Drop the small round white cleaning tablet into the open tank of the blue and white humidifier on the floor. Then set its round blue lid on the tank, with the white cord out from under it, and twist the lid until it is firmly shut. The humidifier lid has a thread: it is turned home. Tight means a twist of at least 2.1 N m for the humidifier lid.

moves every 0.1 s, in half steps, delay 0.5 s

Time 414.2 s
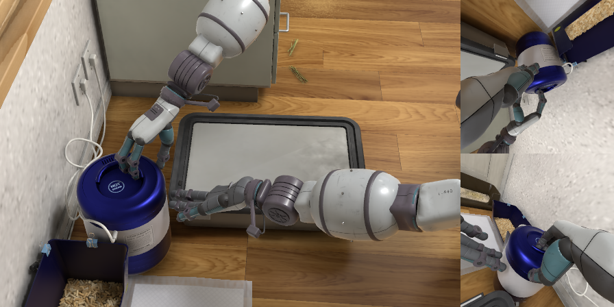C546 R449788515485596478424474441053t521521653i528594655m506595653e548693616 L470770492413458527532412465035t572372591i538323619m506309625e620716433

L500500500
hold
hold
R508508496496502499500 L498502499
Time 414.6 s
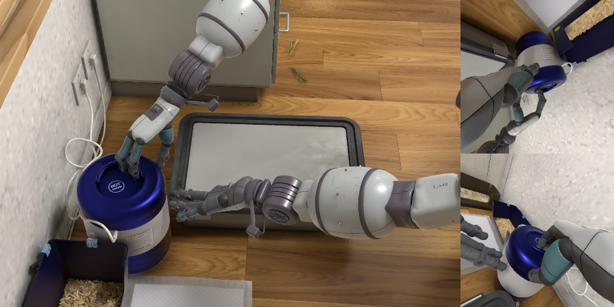C546 R449788515485596478424474441053t521521653i528594655m506595653e548693616 L470770492413458527532412465035t572372591i538323619m506309625e617713433

R507508498497508497500 L494502498
R507510498498510495500 L488502498e493498512
R504514499498510493500 L483502500e491500518
R506516500 L484500503502500501500e490500522
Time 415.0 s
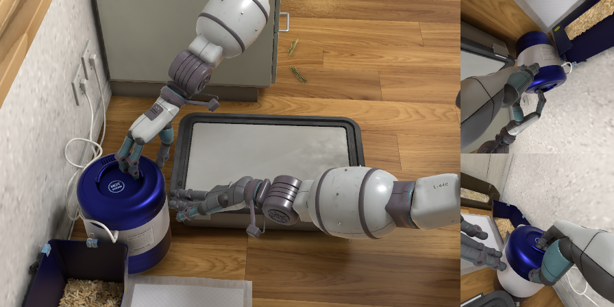C546 R449788515485596478423474441053t520521653i528594655m506595653e548693616 L470770492413458526532412465035t572372591i538323619m506309625e618713432

R508520501499498496500t503542487m500484498 L485498505503498503500e492500523
R513522498 L487496506504498506500m500496494e495506526
R517522495500494494500 L488496509505498508500i500500501m501493490e496510528
R521524490500492494500t505542488 L488494509507498511500i500502503m501494490e496512535
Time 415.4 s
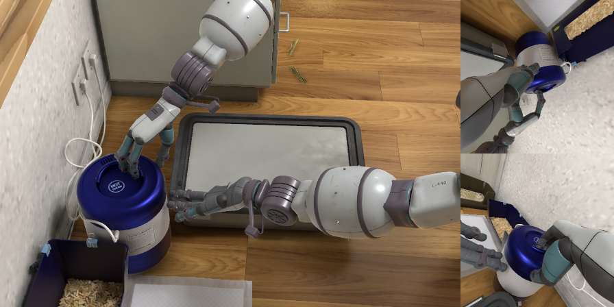C546 R449788515484596478419475446053t515522652i529593655m507597653e551697617 L468770492413458527532412465035t572372591i538323619m506309625e617713434

R523524489500490494500t511541489i500469491m499482498 L488494510507496515500i499504506m502494490
R526524486 L488496510i498507508m502495491
R527524484498492493500 L487496512508496518500i498510511m502494490
Li496511512
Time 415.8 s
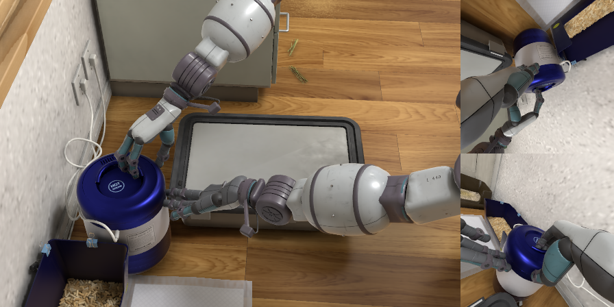C546 R449788515484596479418475448053t513522652i529593655m507598653e553699617 L466769493414457526533413464037t572372591i538322618m506307623e615713437

Li495513513m500502503
Li494513513m499508513
Li493512512m498510515
Li492512511m499509511
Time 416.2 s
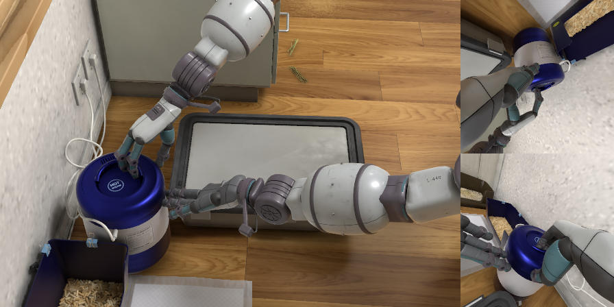C546 R449788516484596479419475446053t515523652i527594655m505598653e552698617 L465769493414456525534413464040t572372591i539321617m507303616e616714439

L488488515i492511510m499508510e490512550
R528526481499496491500 L488486517514498520500i491509509m500510511e490514556
R531526479499500491500 L487486519515498523500i490507507m501514515e488512562
R532528476497502490500 L486486520517498523500i489505505m502516517e484508567
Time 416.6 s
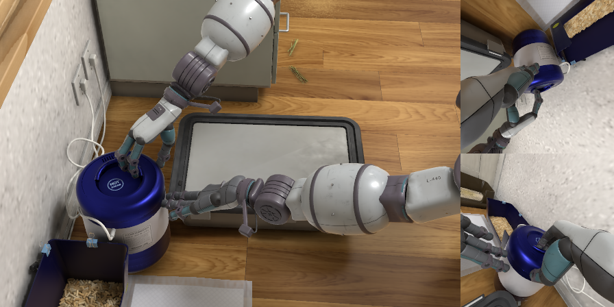C546 R450788516484596479420475446053t517523653i527595655m504597652e552698617 L465770493413457525533413464039t572372591i539323620m508302615e616715439

R535528474497502490500 L484486522i489503503m503518518e482508572
R536530473498502489500 L482486525519496524500i488502502m504518518e481508582
R536530471498502489500 L480490525i487502502m504518518e478510590
R539530469498502489500 L478494524520494522500i487504504m505518518e478510596
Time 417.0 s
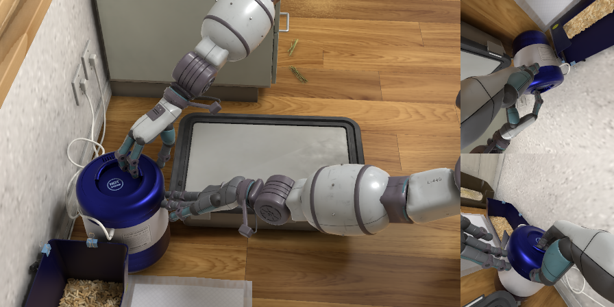C546 R450788515484597480419475447053t517523653i527595655m504597652e552698617 L465770493413457525533412465036t572372591i538325621m505307621e617716439

R538532471498500489500 L478494537520496522500i490505505m510518518e476510602
R536532473498498489500 Li498505505m515518518e476510606
R534532476496498488500 L481488559515496524500i505504504m518517517
Li513503502
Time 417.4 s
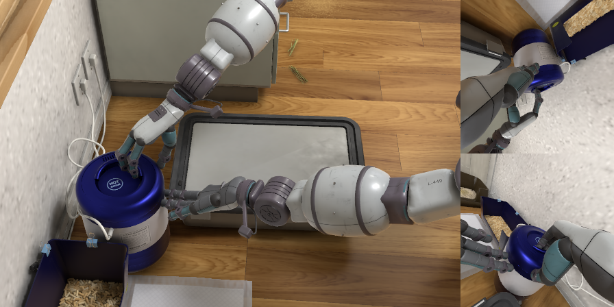C546 R450788515483597481416475452053t514524652i526595655m504599652e555703616 L465769493415455526535414464037t572372591i538322618m506307621e617717440

R532532482498494487500 Li517499497m518515515
Li517496493m517514514
Li509493491m517514513
L479476563i494497498m514516515
